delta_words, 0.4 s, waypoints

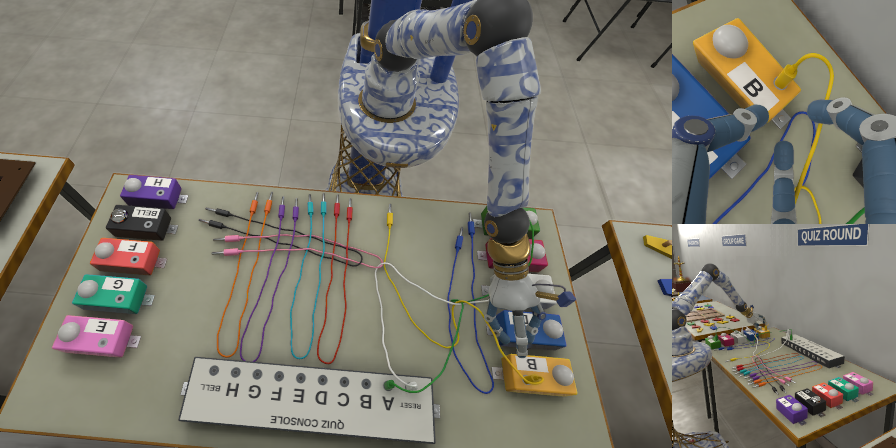R 388 734 152, 24 69 -69, -95 2 -32, 36, tips 0 -23 147, 27 15 147, -21 12 147. Base. Camera 844, 3 87 49, 100 -3 0

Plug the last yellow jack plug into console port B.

R left 80 up 7 away 127 tipaway 18 cw 8 tipleft 2 close 5t500500500i494497500m500500500 B500500500
